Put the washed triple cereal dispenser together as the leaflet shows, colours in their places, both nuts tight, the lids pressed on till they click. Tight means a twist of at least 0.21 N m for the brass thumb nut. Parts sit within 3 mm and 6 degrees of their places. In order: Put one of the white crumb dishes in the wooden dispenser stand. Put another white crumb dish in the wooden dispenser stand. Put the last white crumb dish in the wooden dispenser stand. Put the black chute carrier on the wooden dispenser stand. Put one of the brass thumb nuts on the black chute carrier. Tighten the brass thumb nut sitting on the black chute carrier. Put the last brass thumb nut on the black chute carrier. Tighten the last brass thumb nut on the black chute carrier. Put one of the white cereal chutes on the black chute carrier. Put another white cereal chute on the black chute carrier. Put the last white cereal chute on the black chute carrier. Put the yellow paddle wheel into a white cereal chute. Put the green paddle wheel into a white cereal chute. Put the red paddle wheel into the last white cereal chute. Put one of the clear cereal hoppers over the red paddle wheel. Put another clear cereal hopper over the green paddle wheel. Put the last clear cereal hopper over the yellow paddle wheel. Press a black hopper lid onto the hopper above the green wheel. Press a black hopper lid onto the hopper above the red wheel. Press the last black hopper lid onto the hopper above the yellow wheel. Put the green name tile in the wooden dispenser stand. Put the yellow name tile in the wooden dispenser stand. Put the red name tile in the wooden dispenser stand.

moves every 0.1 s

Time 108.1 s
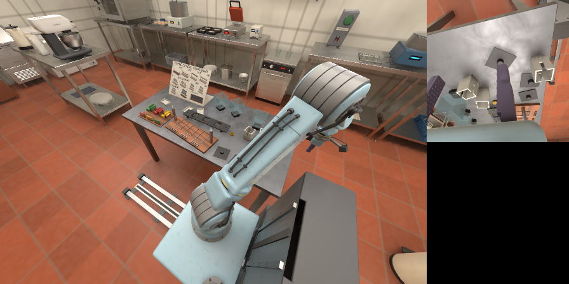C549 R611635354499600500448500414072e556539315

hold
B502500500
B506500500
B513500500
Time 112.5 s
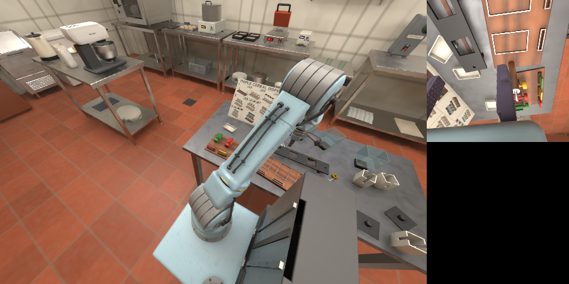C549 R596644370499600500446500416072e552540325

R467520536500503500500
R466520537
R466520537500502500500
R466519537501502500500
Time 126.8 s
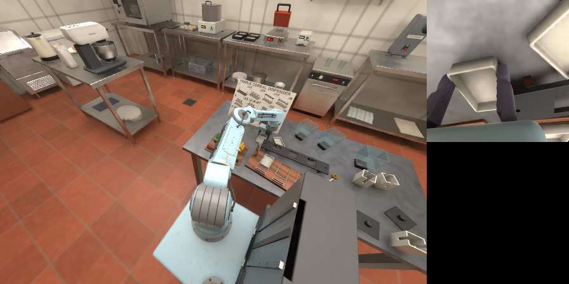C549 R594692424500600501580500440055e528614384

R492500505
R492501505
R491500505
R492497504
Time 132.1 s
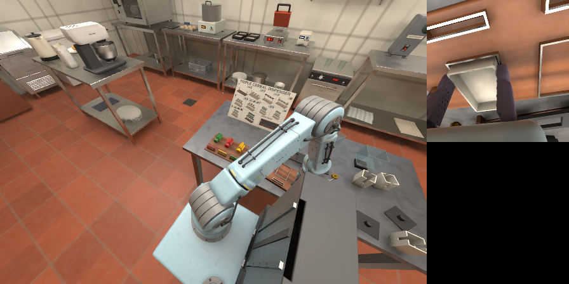C549 R614687337499600500422499563055e573566332

hold
hold
R500499500
R499494501
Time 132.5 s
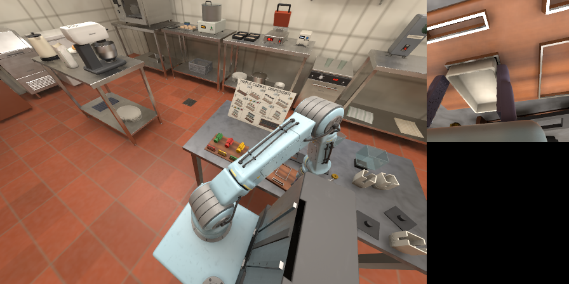C549 R614687337499600500422499563066e573566331

R499487501
R499481502500498500500
R499480504500496501460
R499486511499492501460
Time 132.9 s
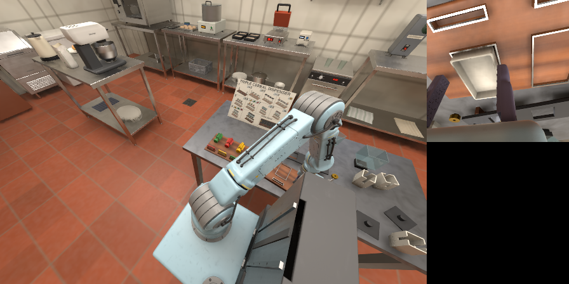C549 R613680338499600500421499561065e570561331

R499494519497486501460
R499498528496479502464
R499499533495474502500
R500499535495472502500
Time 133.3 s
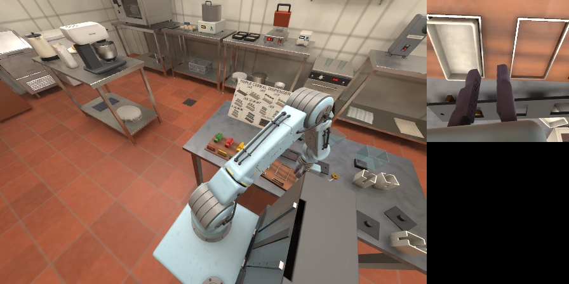C549 R613678349497600494407500536020e566563338

R500498537495471501500
R500498536495472501500
R500498537494472500500
R500499537494471499500
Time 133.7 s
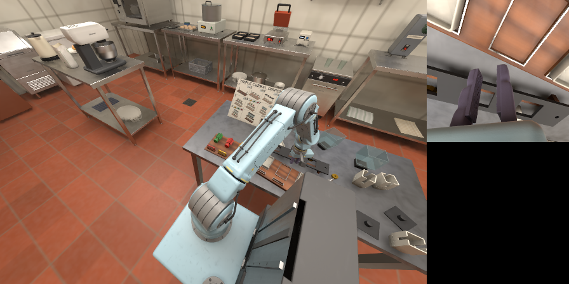C549 R613678365500599485400499492020e562568347

R500498537495472499500
R501498537495472498500
R501498538495471497500
R501498538496472497500
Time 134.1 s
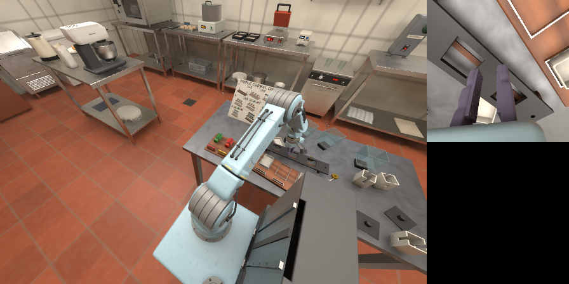C549 R613677381511597480413500451020e558573355

R501498537496472497500
R502498537496471496500
R501498539497471496500
R501498539497471495500
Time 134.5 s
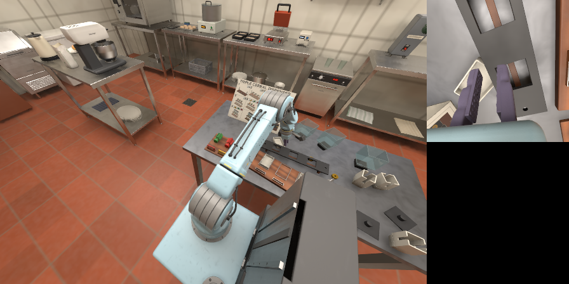C549 R613676398524595482441500419020e554578362

R501498539497472495500
R501499539498472495500
R501501539499472495500
R501506534500475495500
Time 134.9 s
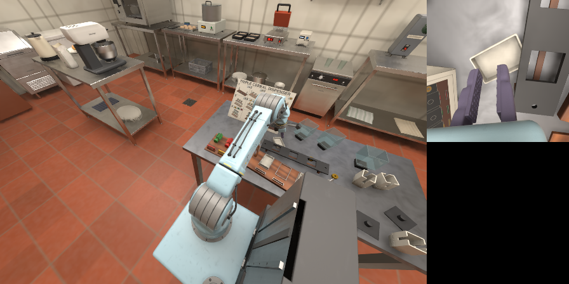C549 R614676415537592492480499402020e551583366

R500510529500479496500
R500515519500486497500
R500517510500493498500
R500512504501497500500
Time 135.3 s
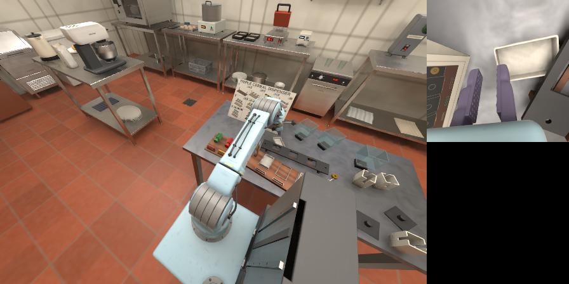C549 R614682424542591501503499400020e551590369

R501504501501499500500
hold
hold
R499511499500501500500
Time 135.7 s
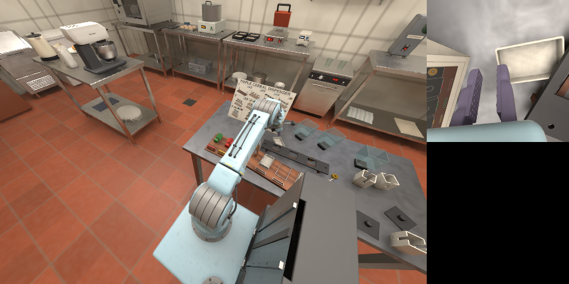C549 R614683424542591502504500400020e551591369

R499521498500501501500
R500522500
R501516501
R500509502
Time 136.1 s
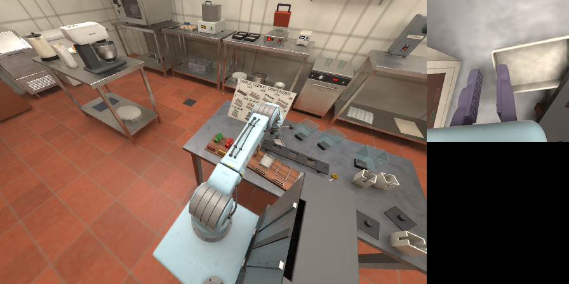C549 R614691424542591501503500400020e552597370

hold
R500500500
R500500500500500500480
R500500500
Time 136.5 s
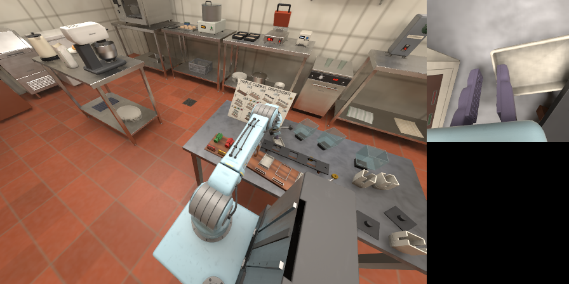C549 R614692424542591501503500400017e552598370

hold
hold
hold
hold
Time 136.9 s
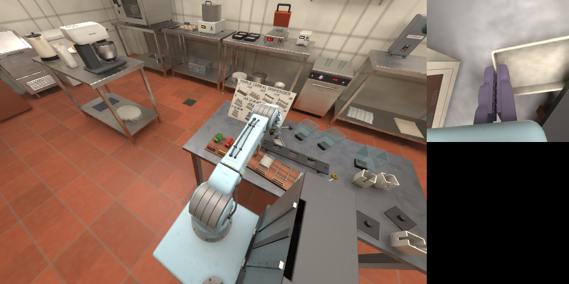C549 R614692424542591501503500400002e552598370

hold
hold
R503500503
R506500506
R507500507
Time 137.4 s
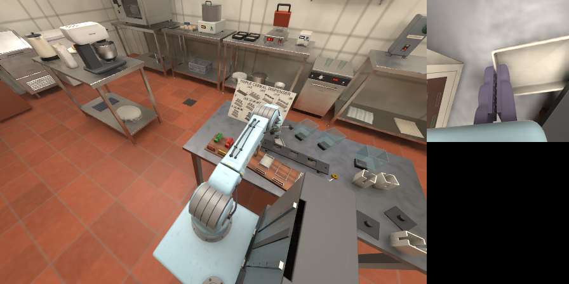C549 R615692425542591501503500400002e553600370

R507500507
R507500507
R508500507
R507499506
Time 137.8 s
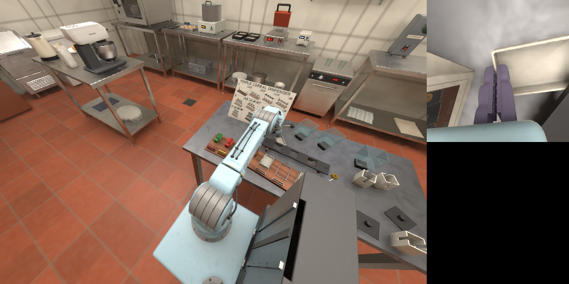C549 R618692428541591501503500400002e555606370

R506496505
R503487503
R501479501
R499474500
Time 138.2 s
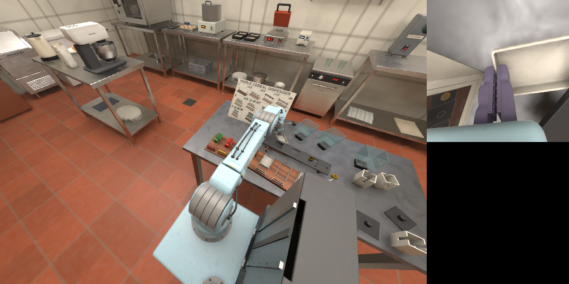C549 R620687430542591502503501400002e555604370

R499475498499501500500
R499479494499503500500
R498485486500504500500
R496493472500508500500
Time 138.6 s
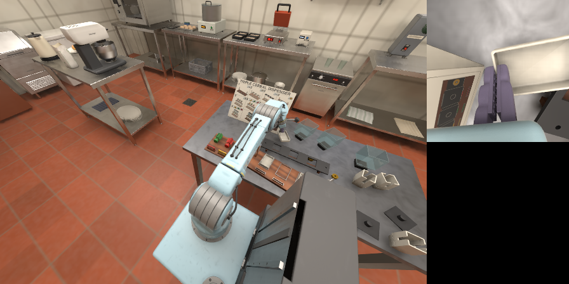C549 R619678427542591500500500400002e554595368

R494499459500512500500
R492502450500515500500
R492501445499517500500
R492501444499517501500
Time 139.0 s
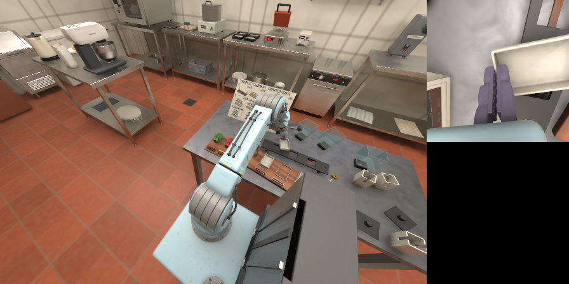C549 R616678407541591491479500402002e551580365

R491501444499517501500
R491502445500517500500
R491503445500517500500
R492506446499516500500
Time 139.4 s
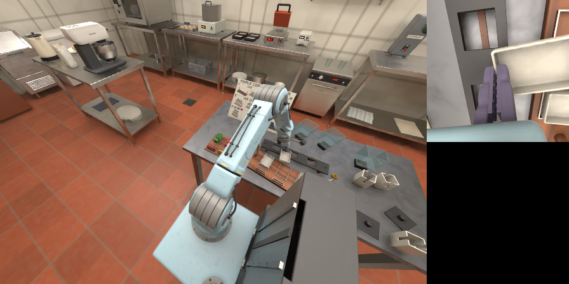C549 R613679382537591481455500411002e549571361

R492508449499515501500
R493508459499512501500
R495506471500509500500
R498504486500505500500
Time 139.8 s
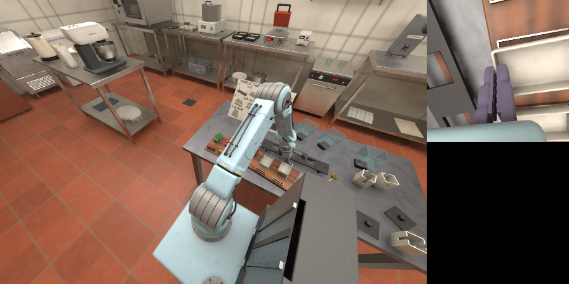C549 R610682364533591474439500421002e550568359

hold
R500500500
hold
R500500500
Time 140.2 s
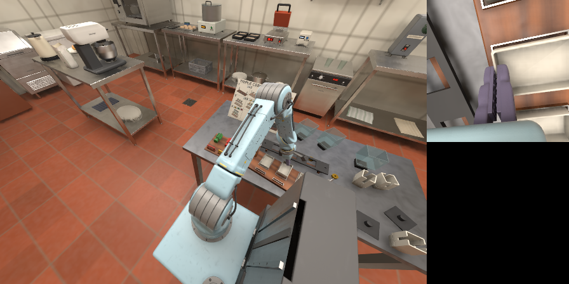C549 R610682363532591474438499422002e550568359

R500505501499499499500
R500509501
R500509501
R500507500
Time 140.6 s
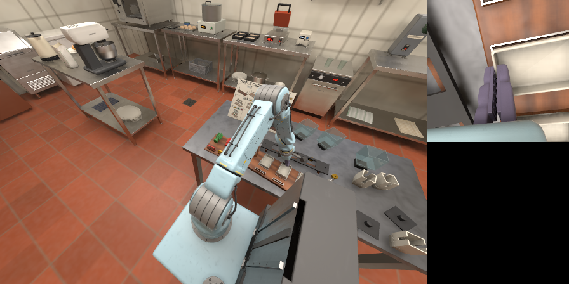C549 R610685363533590473438499421002e550571361

R500506500
R500505500
R500503500
hold
hold
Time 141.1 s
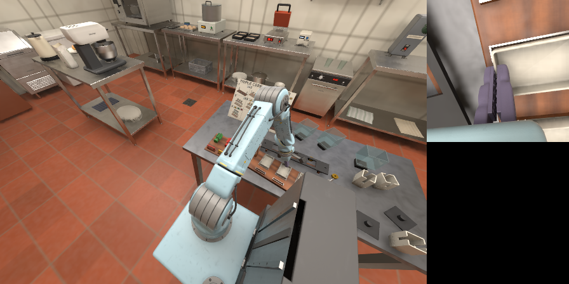C549 R610687363533590473438499421002e550573361

R500501500500500500514
R500501500500500500510
hold
R500500500
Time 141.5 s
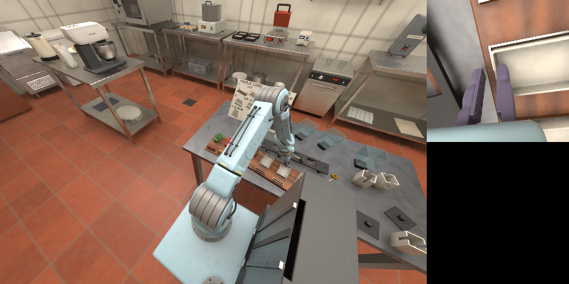C549 R610687363533590473438499421016e550573362

R500496500
R499490499
R499484499
R501479500501500501500
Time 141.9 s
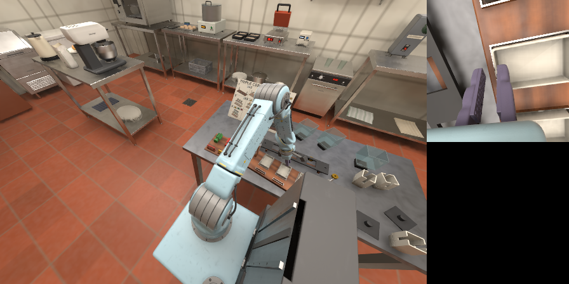C549 R609682363533591474438499421016e549569360

R505483505503498504513
R511493511507496509500
R517501517510495514500e539502467
R523503522513494519500e547512462
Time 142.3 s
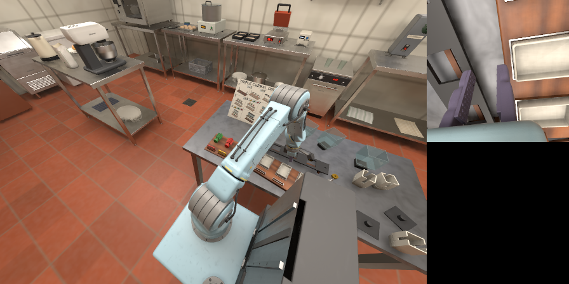C549 R615679369519597486443499418029e559566350

R522502522513494519500
R519501518511495516500
R511501512508497510500
R504501505
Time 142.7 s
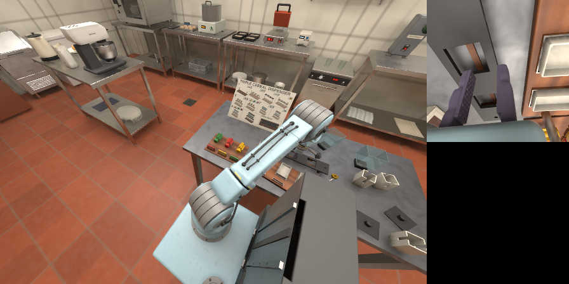C549 R621680376500600500449500414029e574573337

hold
R500500500500500500500
hold
hold
R500508500
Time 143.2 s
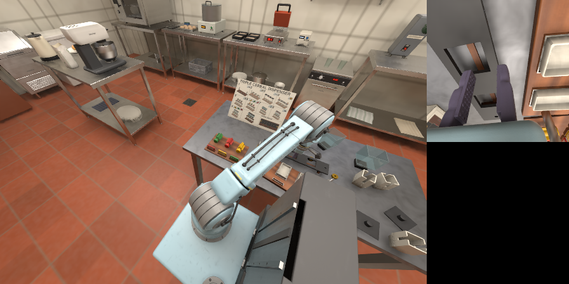C549 R621680376500600500449500414029e575574337

R500517501500501501500
R500521501
R500520501
R500515501
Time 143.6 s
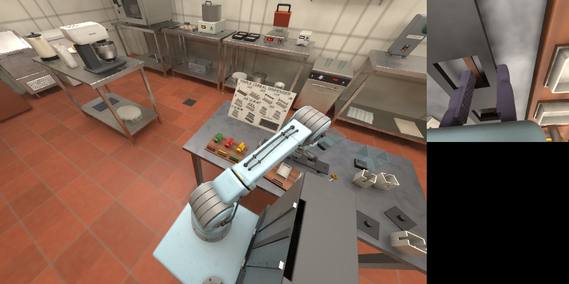C549 R621689376499600500448499415029e577580338

R501511502
hold
hold
R500500500
R500500500501500500471
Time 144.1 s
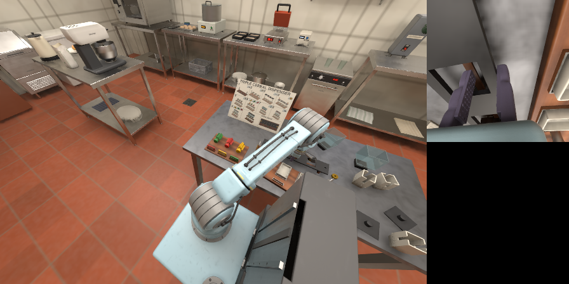C549 R622691377499600500448500414029e577582339

hold
hold
hold
hold
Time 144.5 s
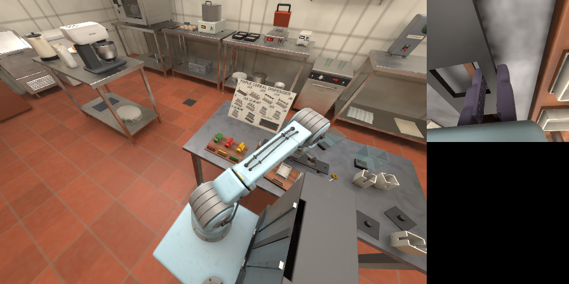C549 R621691377499600501448500414014e578582339

hold
hold
hold
R499490498
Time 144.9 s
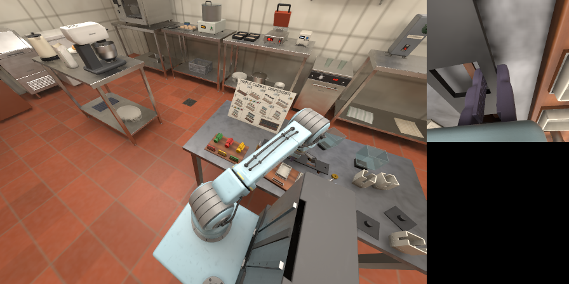C549 R621690376499600501448500415014e578582339

R496478496500501500500
R492467491
R487461485500502500500
R484458482500503500500
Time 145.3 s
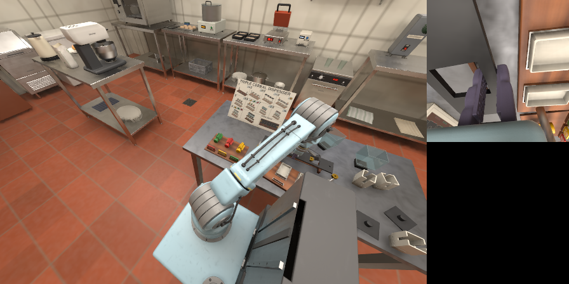C549 R617676371499600501446500416014e573570335

R483457481
R483457481500502500500
R482457480500503500500
R480462478500503500500
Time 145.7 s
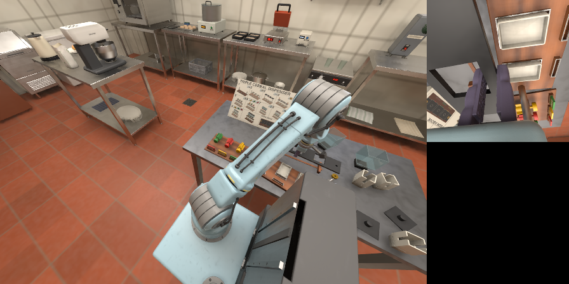C549 R609658363500600501443501418014e565552327

R478470476500503500500
R476483473500503500500
R474494471500503500500
R478502476500503500500
